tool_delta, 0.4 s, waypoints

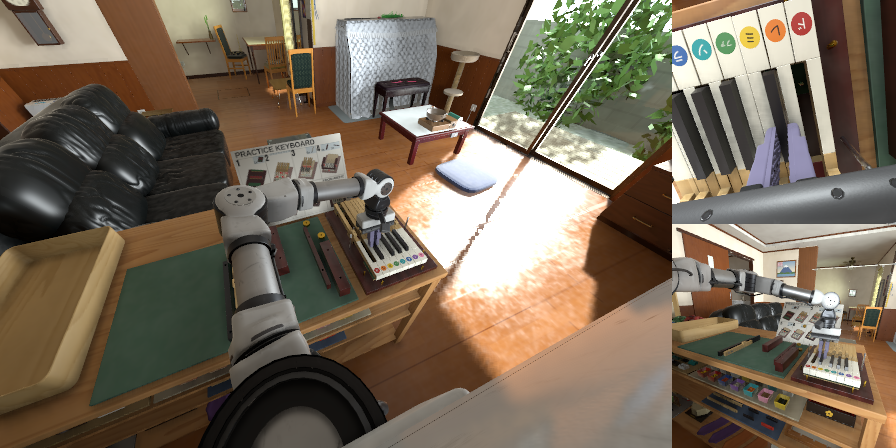R 127 588 483, 4 99 -11, -93 0 -37, 10. Base. Camera 659, 0 72 69, 100 0 0

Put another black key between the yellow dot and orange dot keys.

R500500500501500500515 B499500500
